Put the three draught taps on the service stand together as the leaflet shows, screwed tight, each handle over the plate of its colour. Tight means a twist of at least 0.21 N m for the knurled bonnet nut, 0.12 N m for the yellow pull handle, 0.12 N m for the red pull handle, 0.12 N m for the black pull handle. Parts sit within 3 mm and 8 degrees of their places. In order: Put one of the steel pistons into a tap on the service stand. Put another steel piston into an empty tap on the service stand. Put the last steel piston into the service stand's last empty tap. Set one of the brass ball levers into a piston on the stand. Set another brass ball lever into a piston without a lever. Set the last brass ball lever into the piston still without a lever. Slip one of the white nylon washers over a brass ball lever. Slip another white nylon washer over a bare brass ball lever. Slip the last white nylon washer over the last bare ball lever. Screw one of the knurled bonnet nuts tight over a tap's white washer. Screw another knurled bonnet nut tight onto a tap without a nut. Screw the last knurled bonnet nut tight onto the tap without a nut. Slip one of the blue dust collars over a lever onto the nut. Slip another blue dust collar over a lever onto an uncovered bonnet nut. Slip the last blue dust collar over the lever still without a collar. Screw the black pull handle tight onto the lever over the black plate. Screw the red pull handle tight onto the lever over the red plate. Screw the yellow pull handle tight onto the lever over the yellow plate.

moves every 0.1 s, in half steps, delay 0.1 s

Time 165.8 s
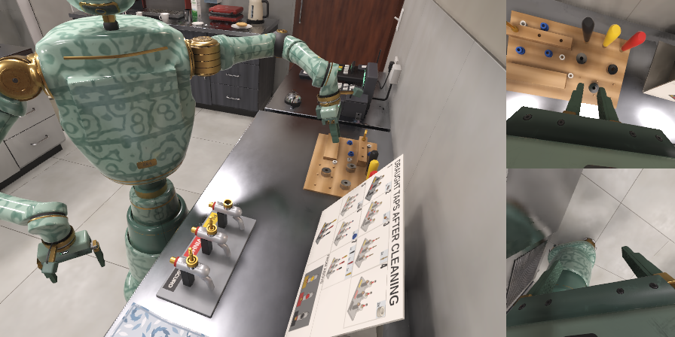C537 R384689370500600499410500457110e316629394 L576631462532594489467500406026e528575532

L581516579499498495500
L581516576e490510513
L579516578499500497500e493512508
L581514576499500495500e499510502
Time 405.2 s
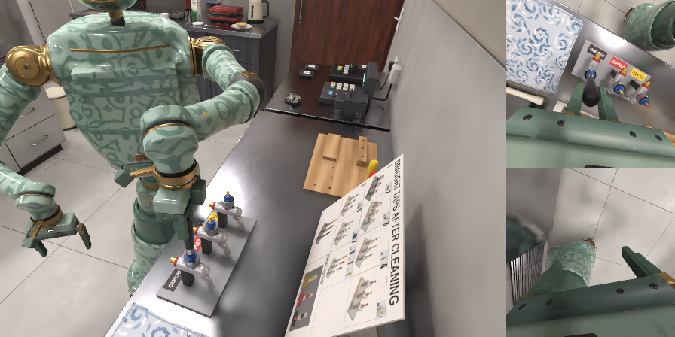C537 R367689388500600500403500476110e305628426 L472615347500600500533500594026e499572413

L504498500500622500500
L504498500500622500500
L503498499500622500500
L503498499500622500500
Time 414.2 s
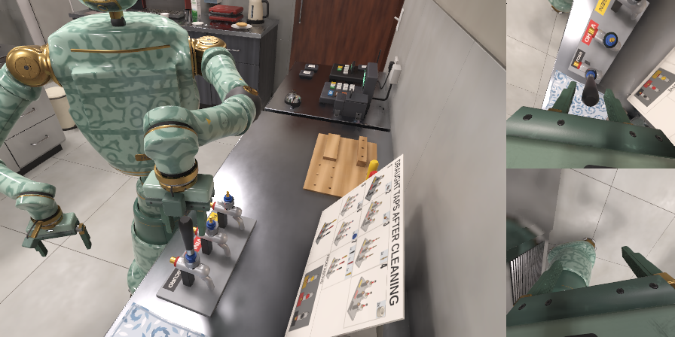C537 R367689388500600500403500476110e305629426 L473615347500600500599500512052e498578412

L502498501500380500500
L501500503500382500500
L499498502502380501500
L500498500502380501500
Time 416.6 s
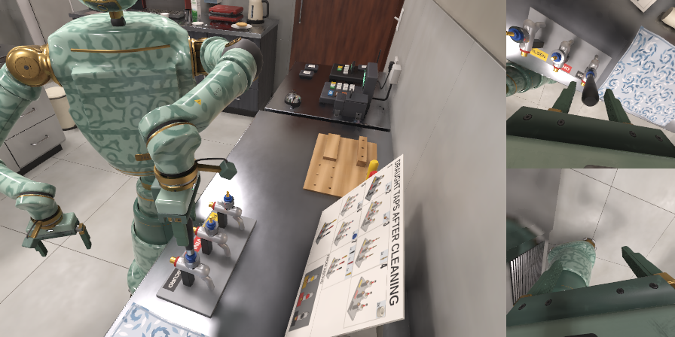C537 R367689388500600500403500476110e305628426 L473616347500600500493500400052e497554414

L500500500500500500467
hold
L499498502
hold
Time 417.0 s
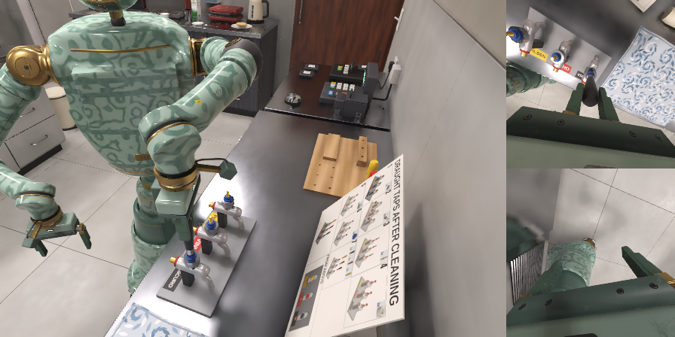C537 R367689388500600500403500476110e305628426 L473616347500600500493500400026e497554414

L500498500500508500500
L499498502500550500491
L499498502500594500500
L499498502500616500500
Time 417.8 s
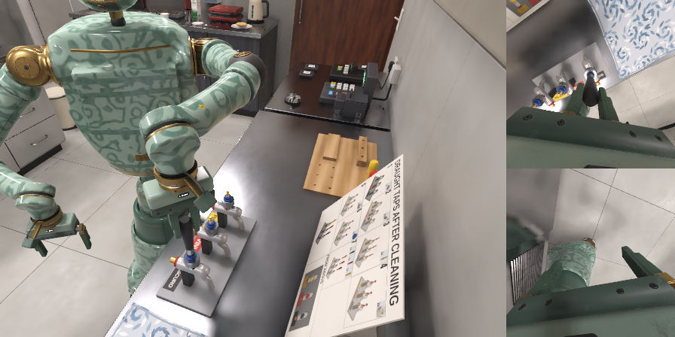C537 R367689388500600500403500476110e305628426 L473616347500600500404500474026e499562414

L501498503500620500500
L501498503500620500500
L501498503500620500500e499516497
L501498503500620500500
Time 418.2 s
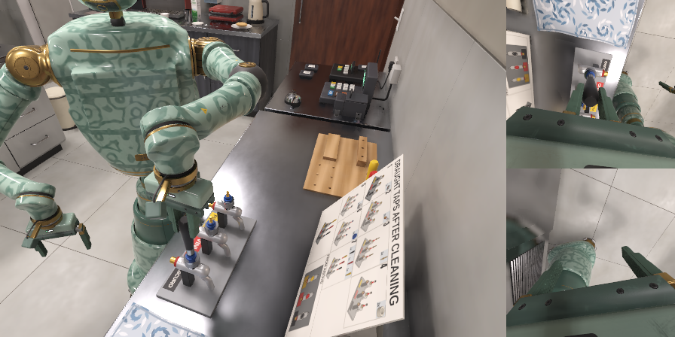C537 R367689388500600500403500476110e305628426 L472616347500600500419500558026e500567413

L501498503500620500500
L501498503500620500500
L501498503500620500500
L502498501500620500500
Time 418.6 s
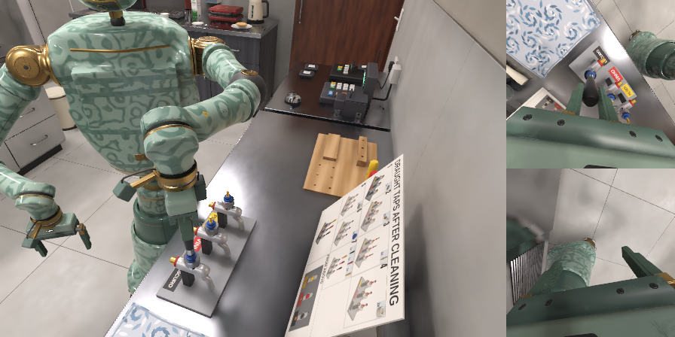C537 R367689388500600500403500476110e305628426 L472616347500600500493500600026e500572413

L502498501500620500500
L502498501500620500500
L502498501500620500500
L502498501499620502500
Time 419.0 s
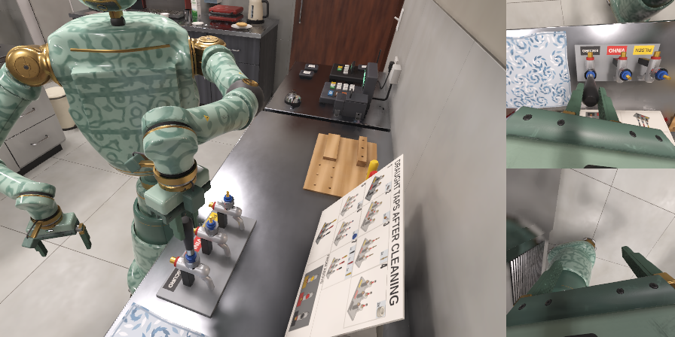C537 R367689388500600500403500476110e305628426 L473616347500600500565500576026e498576412

L502498501500620500500
L502498501500620500500
L500498500499620502500
L500498500500620500500
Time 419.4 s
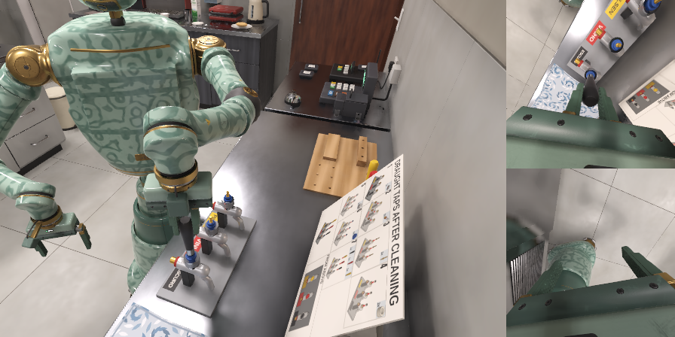C537 R367689388500600500403500476110e305628426 L473616347500600500600500499026e497580412

L500498500500622500500e491512499
L501498503499624502500
L501498503499616502500
L499498502500574500500
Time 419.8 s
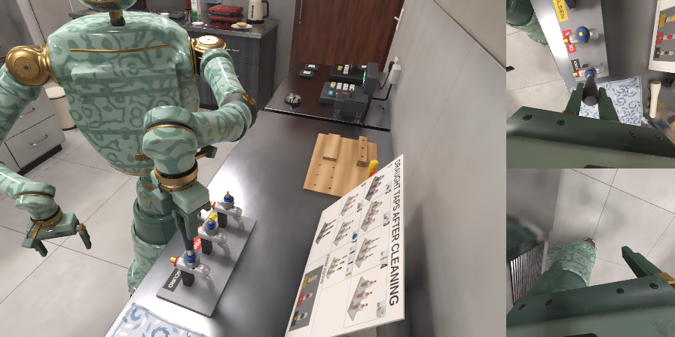C537 R367689388500600500403500476110e305628426 L473615347500600500555500417027e494585412

L499500502502528501500
hold
hold
hold
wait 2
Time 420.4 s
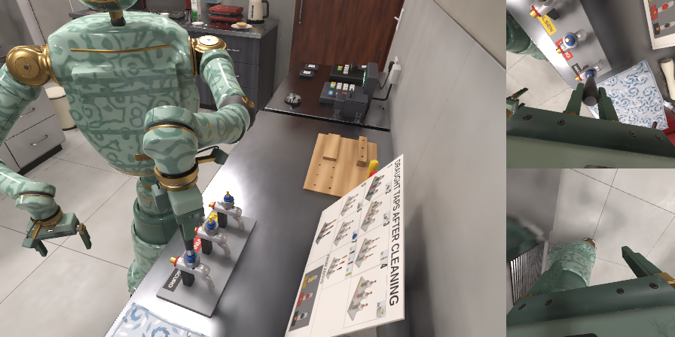C537 R367689388500600500403500476110e305628426 L473615347500600500546500411026e494585411

hold
L499502502
hold
hold
L499502502500502500515
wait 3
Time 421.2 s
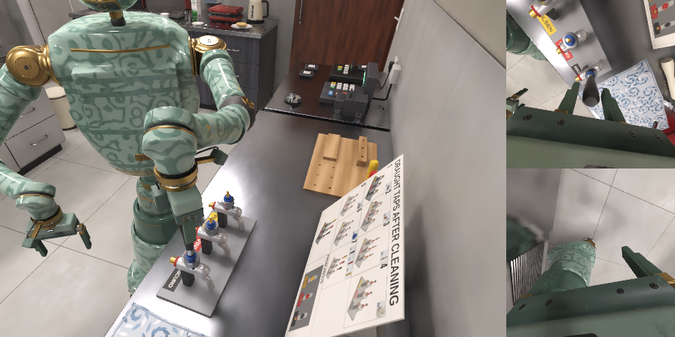C537 R367689388500600500403500476110e305628426 L473616347500600500545500411041e494585411

L501488503
L501468503
L512446507500482500500
L531426518500452500500
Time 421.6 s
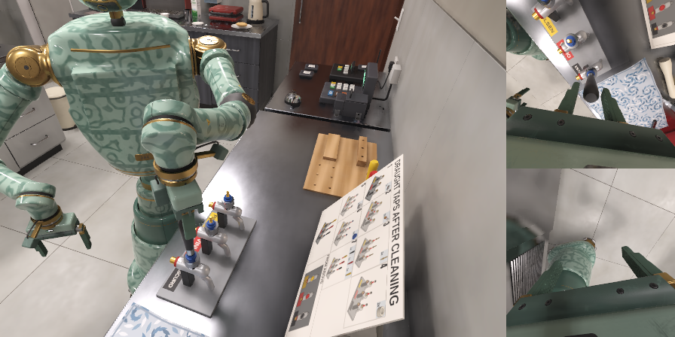C537 R367689388500600500403500476110e305628426 L474610347500600500549500413041e495581411

L551430532500424500500e569422525
L564452541502404501500e581432539
L573478546502390501504
L573494546502386501500
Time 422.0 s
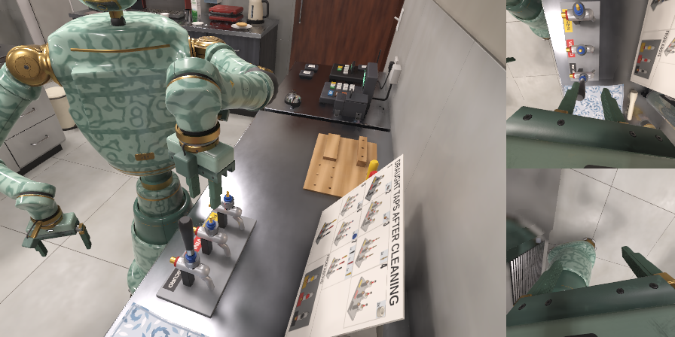C537 R367689388500600500403500476110e305629426 L486600355500600500592500461045e511568419

L573500546502386501497
L572502547502388501500
L572502547502388501500
L573502546502388501500
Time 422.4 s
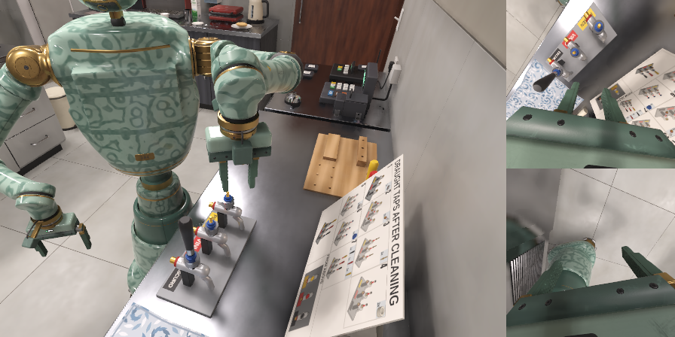C537 R367689388500600500403500476110e305628426 L499600364500600500595500532042e522564428

L573502546503388499500
L571502545503388499500
L571502545501388498500
L570502546501388498500
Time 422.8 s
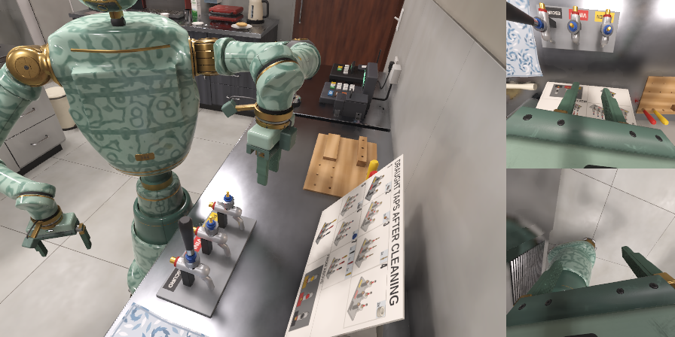C537 R367689388500600500403500476110e305628426 L514601374499600500540500592042e532559440

L572502547502388501500
L573502546502388501500
L571502545503390499500
L571502545503390499500
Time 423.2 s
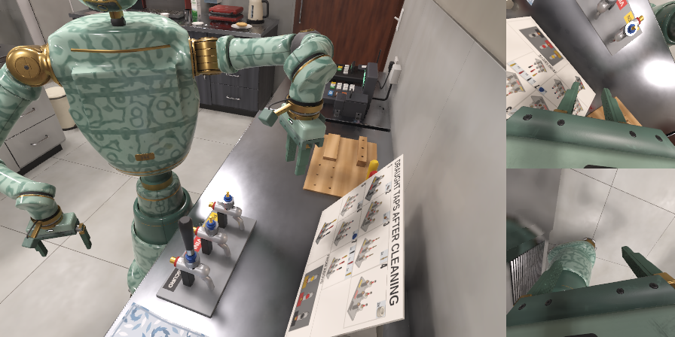C537 R367689388500600500403500476110e305628426 L530602384499600500460499591042e539557453

L571502545501388498500
L571502545501388498500
L571500545503388499500
L571500545503388499500
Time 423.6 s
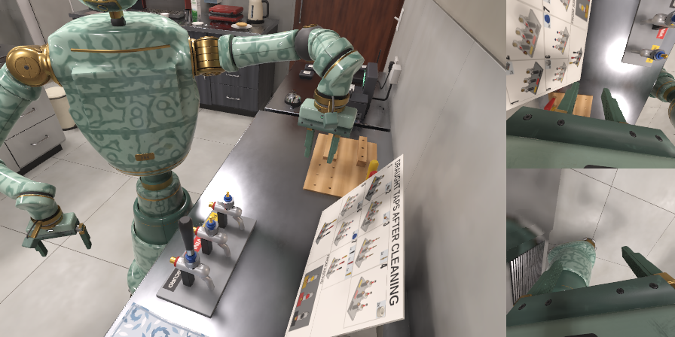C537 R367689388500600500403500476110e305628426 L547602394499600501403499522042e544556465

L570502546501388498500e509494540
L572502547501388498500
L572502547501388498500
L571504545503390499500e507514523
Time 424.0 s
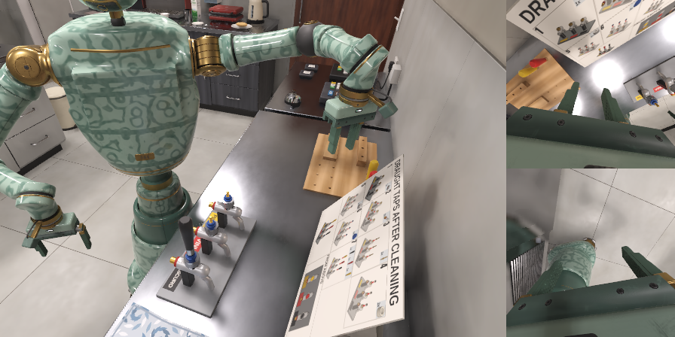C537 R367689388500600500403500476110e305628426 L562603404499600501418500443042e545556474

L573502546503398499500
L578502549501414498500
L582506554500442500500
L589512558500474500500
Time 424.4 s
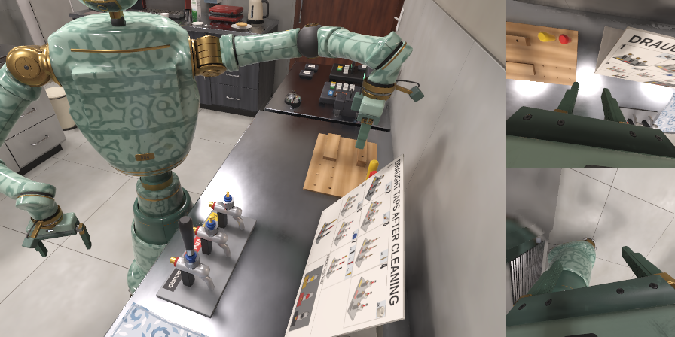C537 R367689388500600500403500476110e305629426 L576604413499600501463500407042e546558477

L587530554
L578552549
L564576541
L546592528
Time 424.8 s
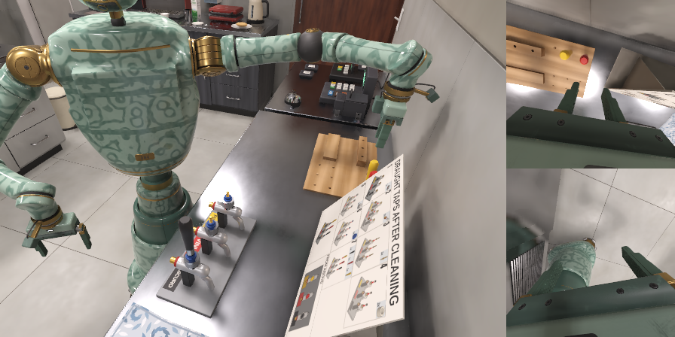C537 R367689388500600500403500476110e305628426 L593612425498600501470500405042e547562478

L529600517
L515598509
L507582504
L502558501
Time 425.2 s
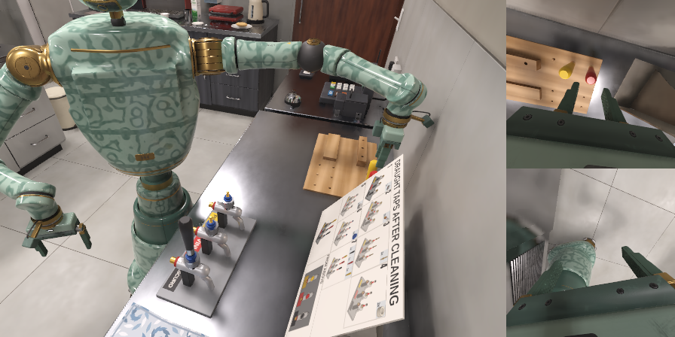C537 R367689388500600500403500476110e305629426 L599634428498600501469501405042e548570477

L499532497
hold
L498502499
hold
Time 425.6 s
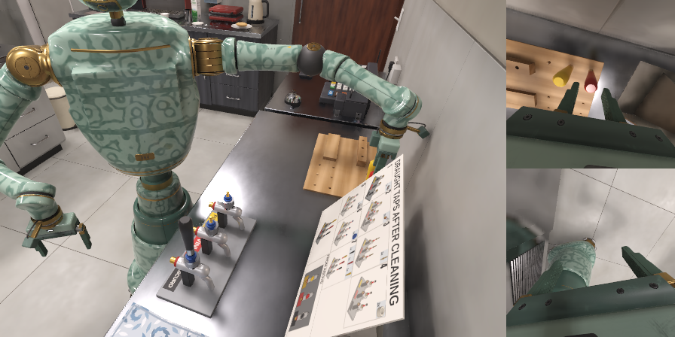C537 R367689388500600500403500476110e305628426 L599639428498600501469501405042e548571476

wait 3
L498498499
hold
L500498500
hold
hold
L500512500
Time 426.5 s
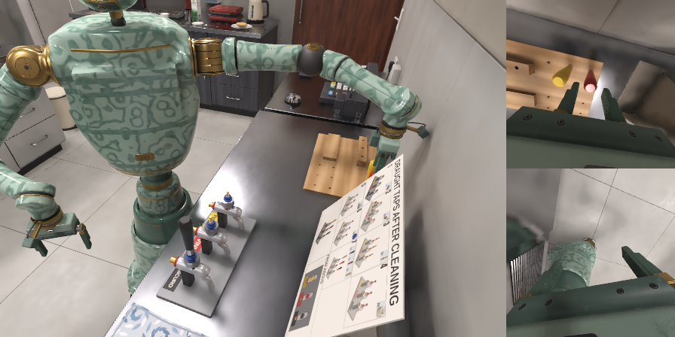C537 R367689388500600500403500476110e305629426 L599638428498600501469500405042e548571476

L500524500
L499534502499500497500
L499538502
L499532502
